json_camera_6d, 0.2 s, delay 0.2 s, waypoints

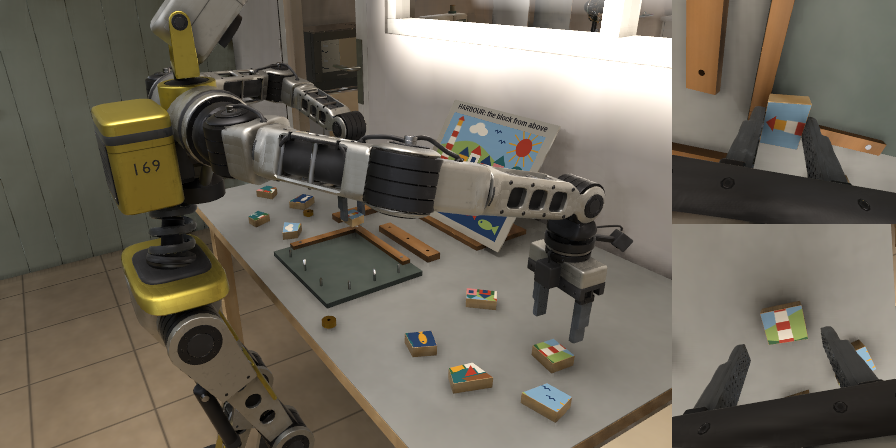R 352 153 873, 5 91 42, 38 37 -85, 70. L 39 -26 1298, 5 90 42, -85 26 -45, 37. Base. Camera 601, -5 -91 -42
{"right": {"position": [0.352, 0.153, 0.873], "rotation": [0.924, -0.196, 0.327, 0.379, 0.370, -0.848], "gripper": 0.070}, "left": {"position": [0.039, -0.026, 1.298], "rotation": [0.519, 0.339, -0.785, -0.853, 0.260, -0.452], "gripper": 0.037}, "base": [0.000, 0.000, 0.000]}

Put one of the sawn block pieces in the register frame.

{"right": {"position": [0.351, 0.152, 0.873], "rotation": [0.922, -0.200, 0.331, 0.384, 0.368, -0.847], "gripper": 0.070}, "left": {"position": [0.040, -0.020, 1.294], "rotation": [0.486, 0.342, -0.805, -0.873, 0.243, -0.424], "gripper": 0.034}, "base": [0.000, 0.000, 0.000]}
